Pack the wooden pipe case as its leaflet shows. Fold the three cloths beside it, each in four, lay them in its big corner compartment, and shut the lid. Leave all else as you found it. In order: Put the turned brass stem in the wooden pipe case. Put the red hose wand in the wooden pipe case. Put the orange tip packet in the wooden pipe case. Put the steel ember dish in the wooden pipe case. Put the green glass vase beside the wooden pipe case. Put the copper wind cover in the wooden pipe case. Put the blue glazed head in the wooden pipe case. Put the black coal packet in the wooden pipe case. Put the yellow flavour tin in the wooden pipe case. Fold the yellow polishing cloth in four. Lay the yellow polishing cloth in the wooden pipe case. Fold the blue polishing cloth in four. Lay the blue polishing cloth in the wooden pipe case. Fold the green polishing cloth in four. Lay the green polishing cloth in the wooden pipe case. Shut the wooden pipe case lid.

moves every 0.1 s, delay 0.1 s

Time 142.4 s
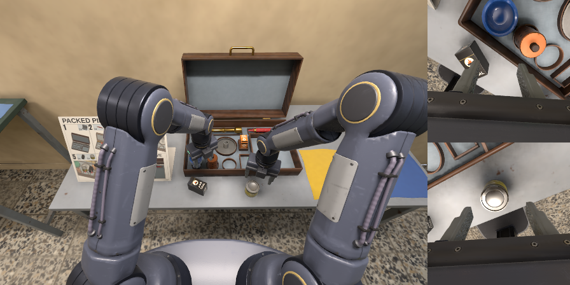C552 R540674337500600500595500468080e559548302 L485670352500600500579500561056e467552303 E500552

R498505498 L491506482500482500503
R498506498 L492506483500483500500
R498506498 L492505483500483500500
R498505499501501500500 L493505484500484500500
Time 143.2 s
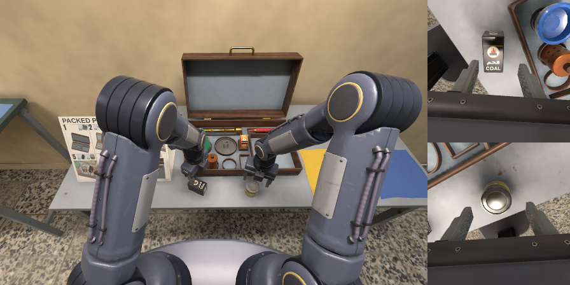C552 R539678337500600500594500467080e557550304 L479674341500600500547500588059e469550299 E500552

R499501499 L498501494499495500500
hold
L499500498500499500500
hold
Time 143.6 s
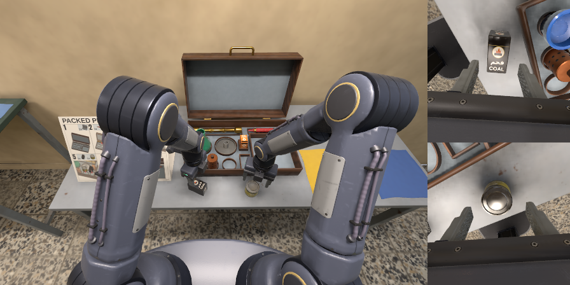C552 R539679337500600500594500467080e556550305 L479675339500600499542501591059e470550299 E500552

hold
R499505499 L499506499
R499512499500500500496 L499513498500500500497
R498520499 L500522498
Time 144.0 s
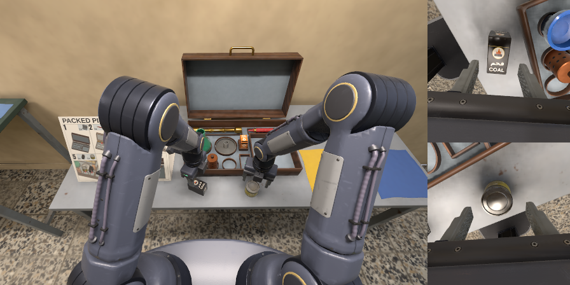C552 R538680337500600500594500467080e556551306 L479677339500600500542500591059e470550299 E500552

R498523499500500500495 L500526498
R499523498 L500527498
R499518499 L500521499501501500500
R499514499 L500516499
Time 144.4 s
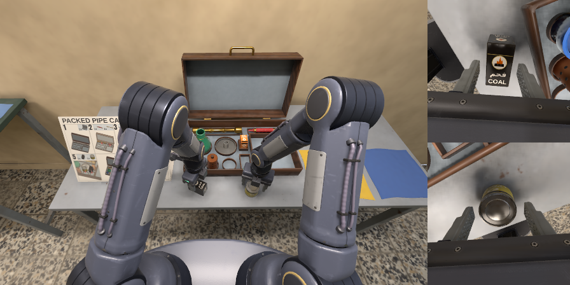C552 R538690336500600500594500467075e552558313 L479688338500600500542500591056e473558306 E500552

R499510499 L500511499
R499505499 L500505499
hold
hold
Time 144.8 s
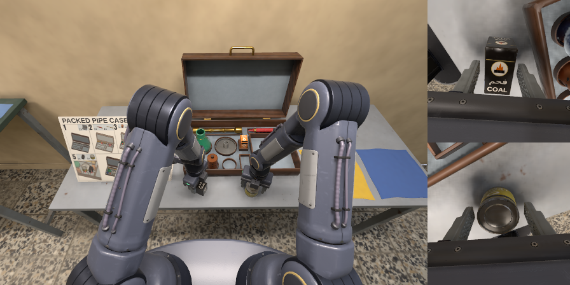C552 R538693336500600500594500467075e551560315 L479691338500600500542500591056e473560308 E500552

hold
R500499499500500499497 L499500499500500500497
hold
hold
L500499499
